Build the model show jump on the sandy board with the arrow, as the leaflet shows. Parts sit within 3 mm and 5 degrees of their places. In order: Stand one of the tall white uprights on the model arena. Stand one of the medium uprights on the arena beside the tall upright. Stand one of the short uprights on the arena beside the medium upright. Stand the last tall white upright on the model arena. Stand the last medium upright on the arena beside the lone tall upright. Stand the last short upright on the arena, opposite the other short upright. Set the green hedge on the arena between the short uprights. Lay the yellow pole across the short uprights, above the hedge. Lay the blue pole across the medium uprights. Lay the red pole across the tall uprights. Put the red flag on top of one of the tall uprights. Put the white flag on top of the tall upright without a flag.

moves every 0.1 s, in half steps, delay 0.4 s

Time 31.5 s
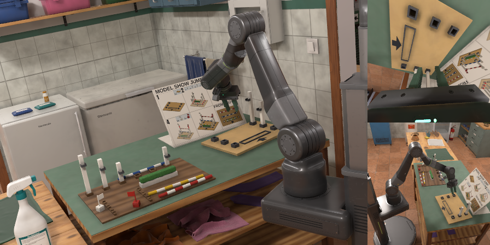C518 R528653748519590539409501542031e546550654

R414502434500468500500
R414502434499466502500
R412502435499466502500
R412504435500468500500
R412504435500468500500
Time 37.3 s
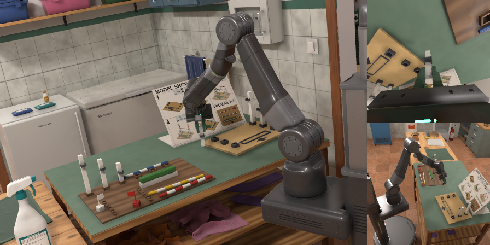C518 R492662720497591542400500494015e537548642

R599492546500532500500
R599492546500532500500
R599492544501532498500
R599492544501532498500
R599492544500534500500
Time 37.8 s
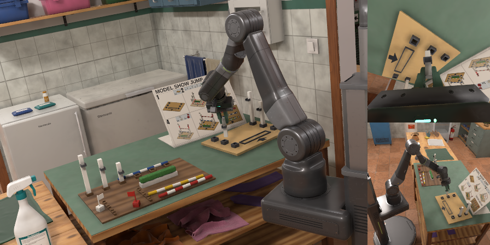C518 R519660734510591541403500525015e545547648

R601492545500532500500
R601492543502532499500
R598492542501532498500
R594498541499532498500
R585508539500528500500
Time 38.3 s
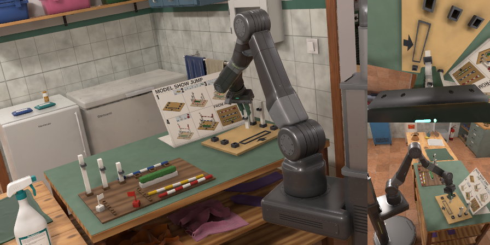C518 R548658748523591535417500555015e553549657

R559520526502520499500
R529526509
R508518500502502499500
hold
R499498498500500500500
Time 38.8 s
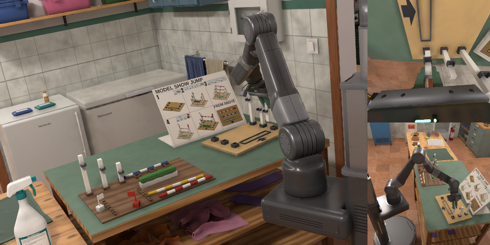C518 R574658760532591526436500577015e560555668

hold
R499500498
R499504496
R499508496
R499508496
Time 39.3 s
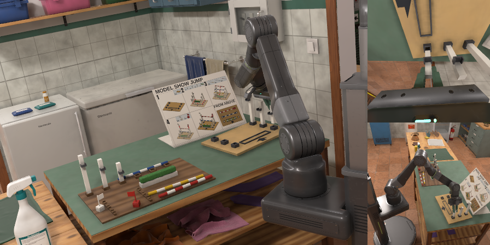C518 R578662762533591526439500579015e561557671

R499508496
R499508496
R499510496
R499510496
R499510498
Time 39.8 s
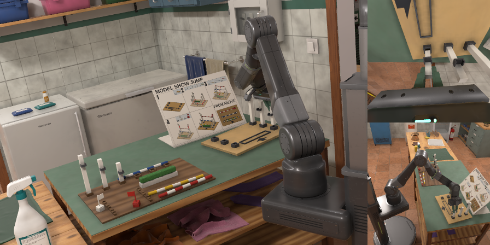C518 R577664762533591526439500579015e561558672

R501510498
R501510498
R501508498
R499510496
R499508496
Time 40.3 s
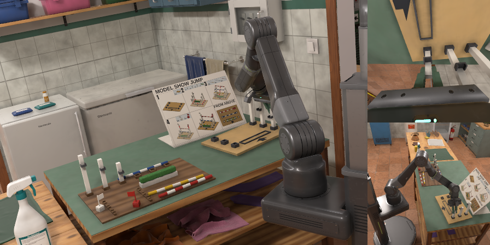C518 R577667762534591526439500579015e560559674

hold
hold
R501500498500500500513
hold
hold
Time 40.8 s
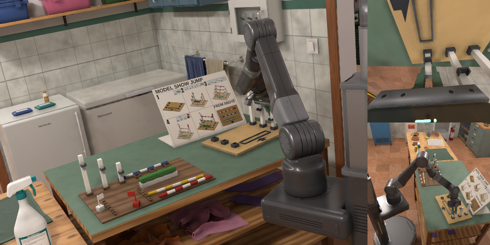C518 R577670762534591526439500579015e560560675

hold
R499498498
hold
hold
hold
hold
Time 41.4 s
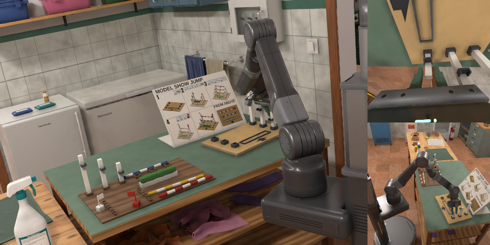C518 R577670762534591526439500579028e560560675

hold
R499498496
hold
hold
hold
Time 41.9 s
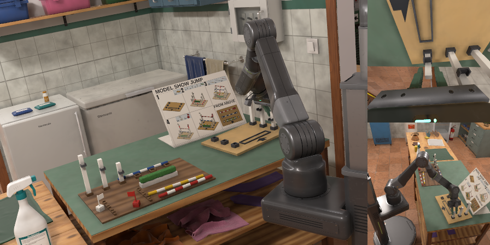C518 R577670762534591526439500579028e560560675

R496480493
R489460489
R469450477500496500500
R447450465500492500500
R425464454502486499500
R411478447501482498503
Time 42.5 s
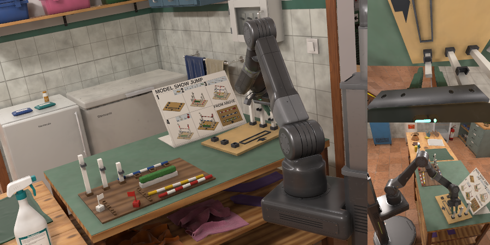C518 R576668761534591526439500579028e560559674

R406486445501480498500
R404486443502478499500
R404488443502478499500
R404486445502480499500
R404488445502480499500
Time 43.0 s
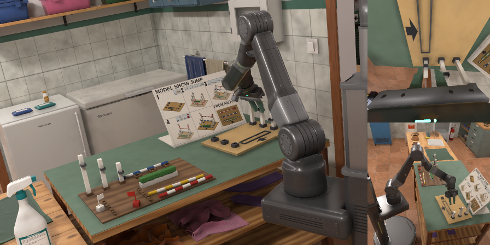C518 R558658751532590530430500572028e555552662

R406488443502480499500
R406486443502480499500
R406486445502480499500
R404488445502480499500
R404488445502480499500
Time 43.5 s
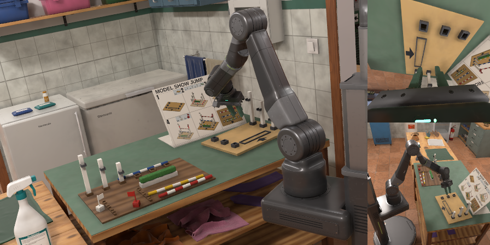C518 R532655736526589538418500557031e548547649

R404486445502478499500
R406486445502478499500
R406488445502480499500
R404488445502480499500
R404486445502480499500
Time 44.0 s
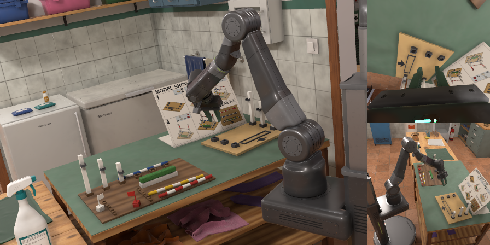C518 R506652721519588544408500540031e541545639

R404486445502480501500
R406488445502478501500
R404488445502478499500
R406486445502480499500
R406488445502480501500
